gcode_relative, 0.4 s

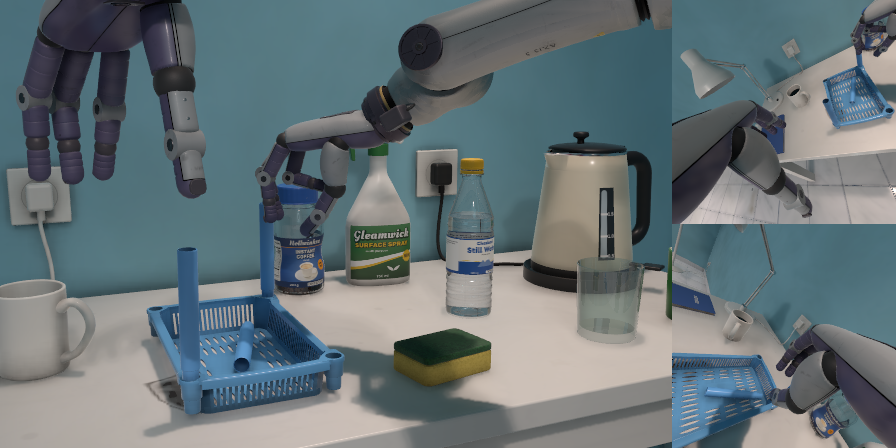R 784 19 164, 28 17 -94, 82 46 33, 28, tips 16 29 137, 24 74 138, 5 74 138, -11 31 88. L 553 309 261, 0 0 -100, -99 -12 0, 106, tips 17 12 136, 28 -115 137, 6 -116 138, -18 -116 134. Camera 105 503 310, 76 -62 -18, -63 -77 -1

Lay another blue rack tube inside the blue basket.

T1 G91 G1 X8.7 Y-23.9 Z19.8 A13.9 B4.0 C-7.6 S27.8
